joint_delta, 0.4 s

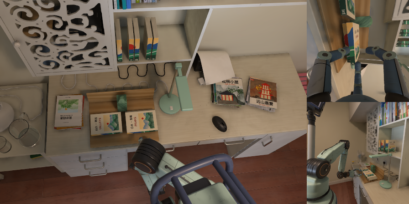R joints -42 58 135 50 -97 44, 405 161 94, 97 -14 -18, 7 -56 83, 45, tips 0 -31 147, 26 15 146, -26 15 146. Torso joints 254. Base. Camera 33 375 1457, 38 -23 -90, -37 -92 8

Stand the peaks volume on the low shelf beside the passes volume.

R521493472496549339499t500500500i500500500m500500500 B500500500
